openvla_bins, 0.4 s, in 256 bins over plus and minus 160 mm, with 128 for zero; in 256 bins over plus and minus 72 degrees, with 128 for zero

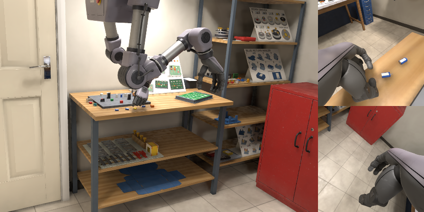R 206 -78 1351, -21 97 12, 84 11 54, 60, tips 15 9 125, 24 84 126, 5 84 125, -14 85 122, -36 84 110. L -160 -1 1937, -47 84 27, -13 -37 92, 11, tips 15 -29 109, 23 -65 110, 5 -44 74, -11 -40 66, -27 -37 59. Base. Camera 564, 6 -96 -27

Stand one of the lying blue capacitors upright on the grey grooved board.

128 128 128 128 128 128 160 128 128 128 128 128 128 128 128 128 128 128 128 128 128 128 119 132 129 128 128 128 28 128 128 128 128 128 128 128 128 128 128 128 128 128 128 128 128 128 128
